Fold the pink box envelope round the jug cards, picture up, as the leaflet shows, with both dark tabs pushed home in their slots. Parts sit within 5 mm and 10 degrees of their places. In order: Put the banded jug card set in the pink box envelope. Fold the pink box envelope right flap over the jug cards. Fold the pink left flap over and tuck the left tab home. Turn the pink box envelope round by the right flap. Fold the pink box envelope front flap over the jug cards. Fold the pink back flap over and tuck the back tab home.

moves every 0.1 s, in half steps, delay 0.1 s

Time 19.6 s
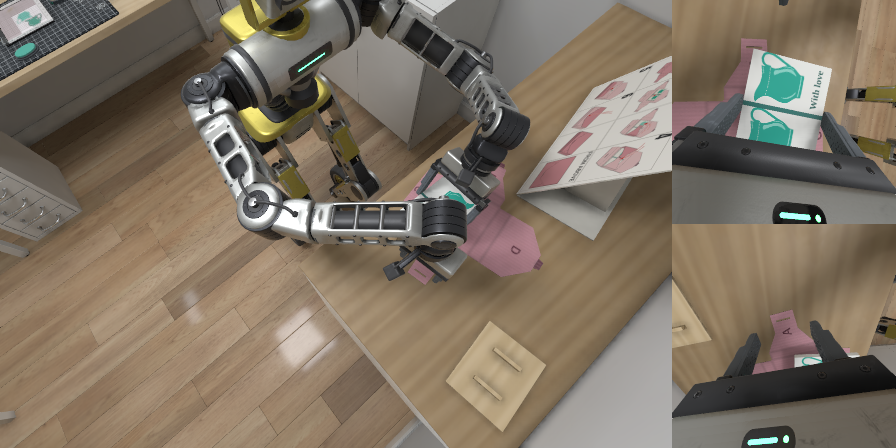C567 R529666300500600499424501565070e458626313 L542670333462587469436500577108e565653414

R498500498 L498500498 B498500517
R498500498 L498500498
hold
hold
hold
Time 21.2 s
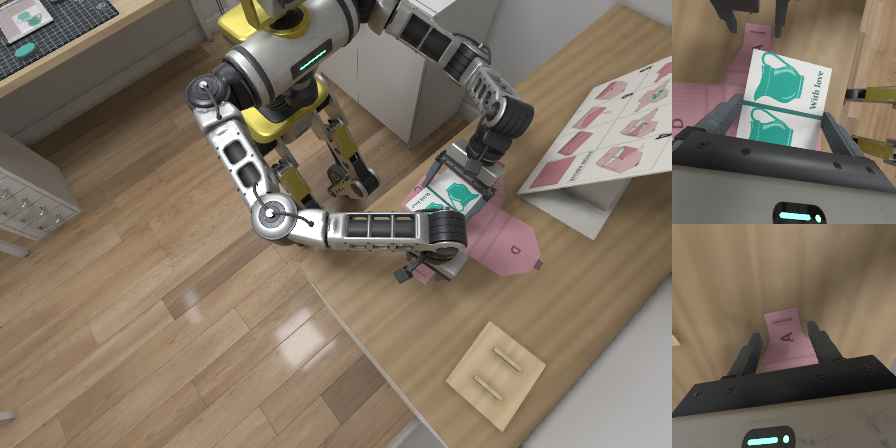C567 R533684303500600500422500563063e462634313 L545670337464587468433500575108e565653420

R500530500
R500516500
hold
R500504500500500500496
hold
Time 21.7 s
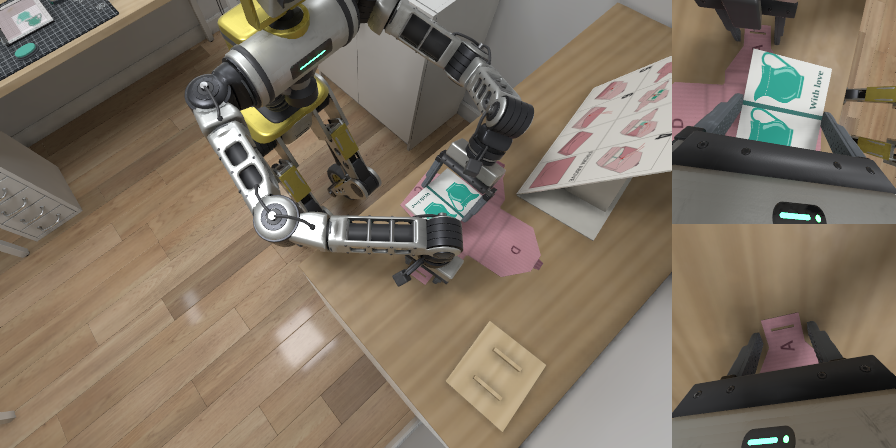C567 R533689303500600500422500563063e462637313 L545670337464587468433500575108e565653420

R500504500500500500496
R500504500500500500496
hold
R500504500500500500497
hold
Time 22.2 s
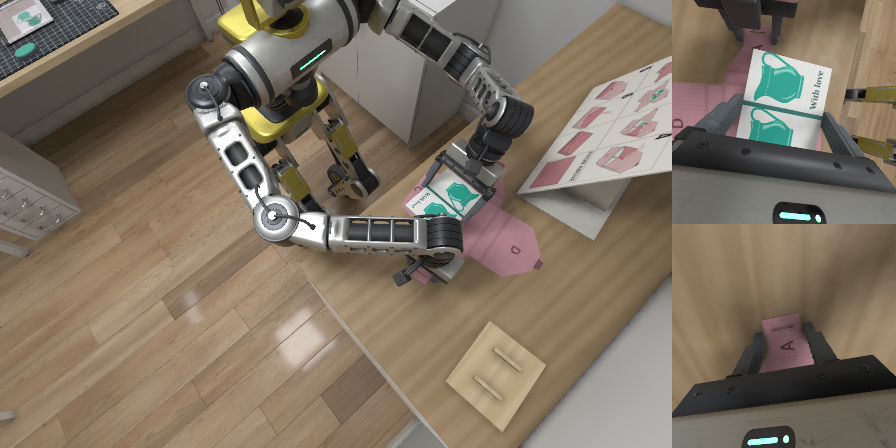C567 R533689303500600500422500563052e462637313 L545670337464587468433500575108e565653420

R500504500500500500496
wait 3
R500502500500500500496
hold
hold
R500496500 L500506500
R498492500 L500512500
R488492502500504500500 L500518500
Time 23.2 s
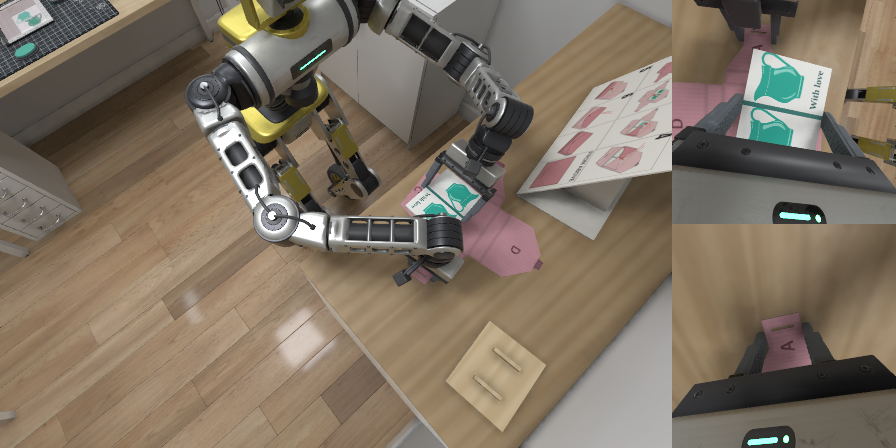C567 R533688303500600500422500562050e462637313 L545671337464587468433500575108e565653420

R474496508500506500500 L500520500
R457498514500510500500 L500522498
R443500516500514500500 L500522498
R436500519502516500500 L498522500
R438500519502516500500 L498522500
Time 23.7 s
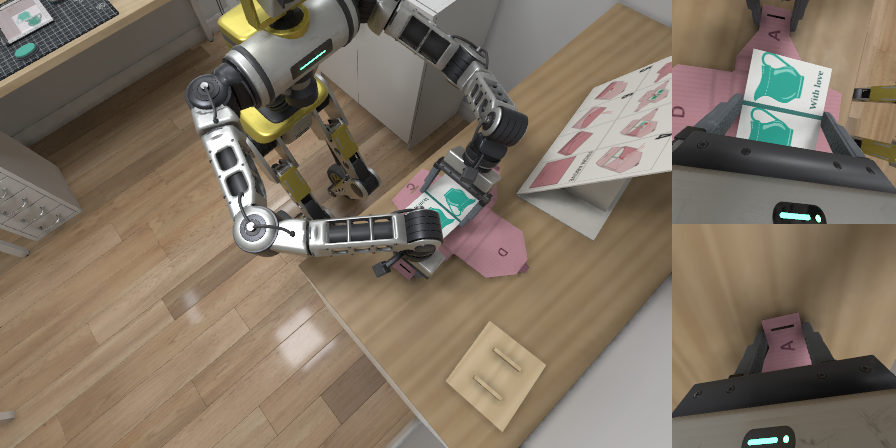C567 R523688306500600499428501569050e453638309 L545677337464587468433500575108e564655421

R451500515500512500500 L500518500
R466502511500508502500 L500514500
R483506506 L500508500
R495510503
R500508500
